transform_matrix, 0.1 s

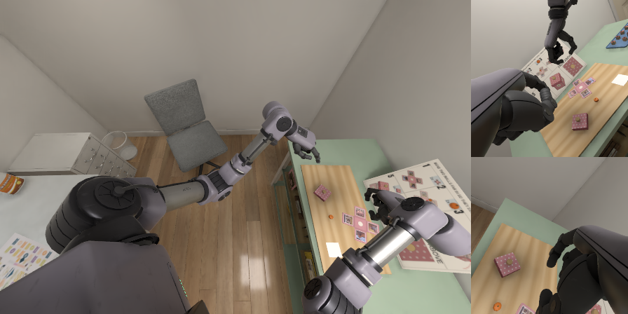R 686 -119 264, 0 0 -100, 78 63 0, 18, tips 15 23 109, 23 69 110, 5 43 75, -11 40 66, -27 37 59. L 598 167 321, 13 -20 -97, -56 80 -24, 0, tips 32 -78 94, 26 -110 122, 5 -40 64, -11 -37 59, -27 -36 54. Base. Camera 198 55 868, 28 41 -87, 82 -57 0
right matrix: -0.628 0.779 -0.002 0.686 0.779 0.628 0.004 -0.119 0.004 0.001 -1.000 0.264; gripper: 0.018; thumb: 0.015 0.023 0.109; index: 0.023 0.069 0.110; middle: 0.005 0.043 0.075; ring: -0.011 0.040 0.066; little: -0.027 0.037 0.059
left matrix: -0.821 -0.555 0.134 0.598 -0.571 0.796 -0.199 0.167 0.004 -0.240 -0.971 0.321; gripper: 0.000; thumb: 0.032 -0.078 0.094; index: 0.026 -0.110 0.122; middle: 0.005 -0.040 0.064; ring: -0.011 -0.037 0.059; little: -0.027 -0.036 0.054
base: 0.000 0.000 0.000

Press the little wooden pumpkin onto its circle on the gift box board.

right matrix: -0.628 0.778 -0.002 0.686 0.778 0.628 0.003 -0.119 0.004 0.001 -1.000 0.245; middle: 0.005 0.044 0.075; little: -0.027 0.037 0.060
left matrix: -0.820 -0.556 0.134 0.598 -0.572 0.796 -0.199 0.167 0.004 -0.240 -0.971 0.300; index: 0.026 -0.111 0.121; middle: 0.005 -0.040 0.065; ring: -0.011 -0.038 0.059
